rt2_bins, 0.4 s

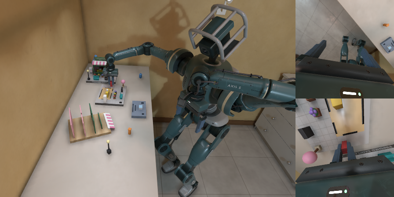R 372 -595 829, 0 0 -100, 85 -52 0, 15. L 359 211 1110, 0 0 -100, 0 -100 0, 110. Base. Camera 822 569 1624, -46 -65 -60, -85 53 7

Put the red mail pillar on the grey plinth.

0 128 129 125 128 128 128 236 128 128 128 128 128 128 0 128 128 128
